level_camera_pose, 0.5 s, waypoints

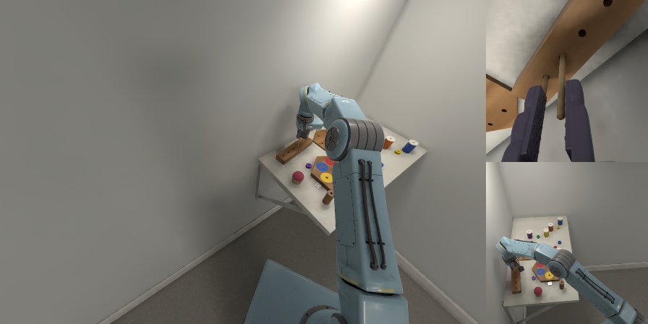R 256 564 639, 1 100 2, -100 1 2, 19. Base. Camera 656, 0 76 65, 100 0 0
R564641410501600502400501502019 B500500500

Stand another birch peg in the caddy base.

R565643410501600501400501502000
